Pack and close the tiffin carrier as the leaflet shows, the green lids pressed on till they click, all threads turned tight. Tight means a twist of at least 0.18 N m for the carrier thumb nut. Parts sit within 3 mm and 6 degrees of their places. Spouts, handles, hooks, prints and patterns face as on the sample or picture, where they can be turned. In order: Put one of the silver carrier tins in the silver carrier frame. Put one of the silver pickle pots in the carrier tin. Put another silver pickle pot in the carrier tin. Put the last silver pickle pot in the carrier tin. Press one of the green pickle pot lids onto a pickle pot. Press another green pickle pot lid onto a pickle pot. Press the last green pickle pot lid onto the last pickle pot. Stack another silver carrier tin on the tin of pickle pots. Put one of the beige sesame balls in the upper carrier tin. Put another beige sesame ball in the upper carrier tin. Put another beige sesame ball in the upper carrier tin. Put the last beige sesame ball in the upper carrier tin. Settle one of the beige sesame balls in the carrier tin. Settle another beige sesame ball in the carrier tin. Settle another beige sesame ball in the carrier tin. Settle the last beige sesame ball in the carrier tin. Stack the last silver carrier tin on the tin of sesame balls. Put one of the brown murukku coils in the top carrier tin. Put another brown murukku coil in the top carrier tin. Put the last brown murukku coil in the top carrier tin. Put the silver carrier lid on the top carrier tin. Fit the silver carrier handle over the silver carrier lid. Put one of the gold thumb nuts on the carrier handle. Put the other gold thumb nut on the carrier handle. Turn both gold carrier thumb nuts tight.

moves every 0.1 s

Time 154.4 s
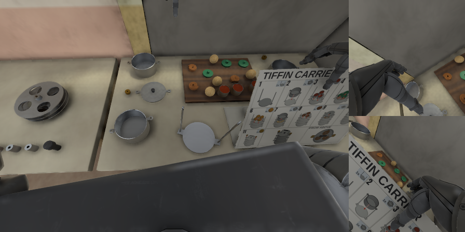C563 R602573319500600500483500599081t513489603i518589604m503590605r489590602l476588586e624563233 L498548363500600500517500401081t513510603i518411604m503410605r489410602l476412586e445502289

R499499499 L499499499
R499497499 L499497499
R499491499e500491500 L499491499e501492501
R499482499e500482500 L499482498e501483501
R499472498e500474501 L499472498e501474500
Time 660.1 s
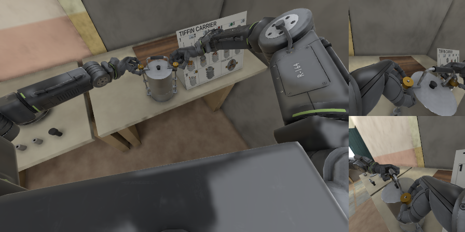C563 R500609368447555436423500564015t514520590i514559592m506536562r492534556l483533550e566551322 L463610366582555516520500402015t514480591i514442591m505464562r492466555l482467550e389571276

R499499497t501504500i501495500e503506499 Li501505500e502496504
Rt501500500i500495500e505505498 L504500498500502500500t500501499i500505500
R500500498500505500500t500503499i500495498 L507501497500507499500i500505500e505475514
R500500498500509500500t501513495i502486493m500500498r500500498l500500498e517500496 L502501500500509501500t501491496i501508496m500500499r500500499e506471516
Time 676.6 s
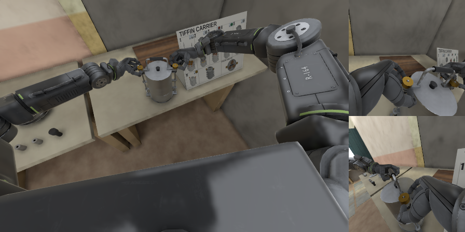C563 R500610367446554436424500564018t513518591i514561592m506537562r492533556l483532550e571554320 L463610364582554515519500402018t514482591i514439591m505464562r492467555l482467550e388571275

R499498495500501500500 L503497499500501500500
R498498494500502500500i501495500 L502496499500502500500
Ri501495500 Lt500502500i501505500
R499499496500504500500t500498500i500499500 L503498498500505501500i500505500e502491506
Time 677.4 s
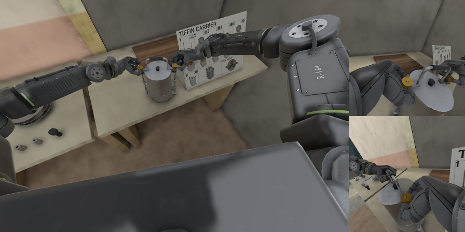C563 R499610366438554444433500574010t513523590i514555592m506537559r492533553l482533548e576552319 L463610365583556504506499400011t514479590i515447590m505464561r492467555l482467549e389568277

R501499498500522500500t504525487i505476484m500500497r500500498l501500498 L501497500501522499500t502480492i503517490r500500497l501500498
R501499498500524500500r500500498 L500497500501524498500m500500497l501500498
R501499498501525500500m500500497r499500498l500500498 L501497500501525498500t502478489i504519488m501500497r500500498
R500499498501525500500t506524488i505476481r499500498l500500498 L501497500501526499500t502476486i504521486r500500498l500500498
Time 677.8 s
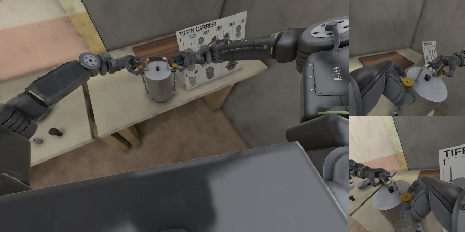C563 R499610366426554460453500588009t511524589i515555593m506537556r492533551l483533546e585550315 L463610365582555484482499402010t516478592i515447590m505464557r492467552l483467547e394577279

R500499499501525500500 L501497499501526499500m500500497r500500498l500500498
R500499499500526500500t507523489i505475480m500500498r500501498l500501498 L501497499501526499500t501473483i505523486r500500498
R500500499500526500500 L501497499500526499500t501473482m500500498r500500498l500500498
R500500499500526500500 L501497499500526500500
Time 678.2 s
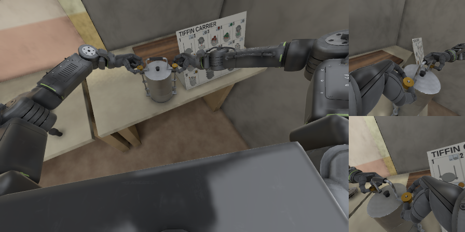C563 R499610366418555480477500597009t510524588i515555594m506537554r492534549l482534544e592554311 L462610364576554464457500410011t517478593i515447590m505464554r492467550l482467545e402579286

R500499500500522500500m500501499r500501499l500501499 L501497499500522500500
R500499500 L502497498500516500500t499473480m500499499r500499499l500499499
hold
Rt509522491i505475479r500501499 L501497497
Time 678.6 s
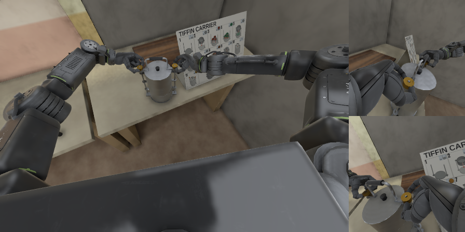C563 R499610366417555492491500600010t510524588i515556594m506538553r492535548l482535543e596559307 L462610364570554453444500417011t518478593i515447590m506463553r492466549l482466544e412577292

hold
Li505523487m500499499r499499499l500499499
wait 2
R500500501t505512497i502485491 Lt498484492i502513495
Rt500501500i500499500 L501497497t500501500i500501500m500501501r501501501l500501501
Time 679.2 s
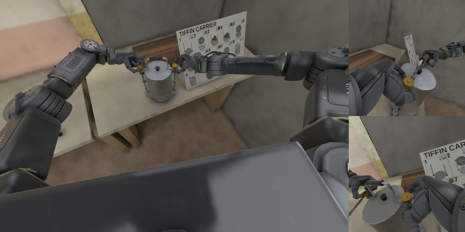C563 R499610366417555492491500600010t510524588i515555594m506538553r492536547l482535543e596560307 L462610364569554453443500418012t518478593i515447591m505462552r491465548l482465543e412577293

R500499501t500499500i500501500 Li500499500
Rt500498500i500501500 Lt501502499
R500500501500502500500t500497500i500502499 Lt501502499i500498499
Rt500497500i500502499 Lt500502500i499498500
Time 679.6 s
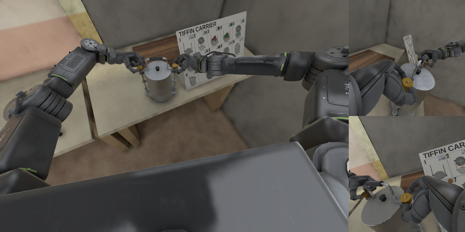C563 R499610367416555494492500600013t510522589i515557594m506538553r492536547l482535543e596560307 L462609364569554452442500418014t518481593i515445591m506463553r492466549l482466544e413577293

Rt501494501i499506498m500499503r500500501l500500501 Lt498504498i499494500m500500503r500500502l500500501
Rt503495501i499504498m500499506r500498505l500499505 Lt497502498i499495501m500500505r499499504l501501503
Rt503497501i499502498m500498506 Lt497501498m500501506r499500504
Rt503501501m500500505r500499503l500499502 Lt498499499m500500506l501502503
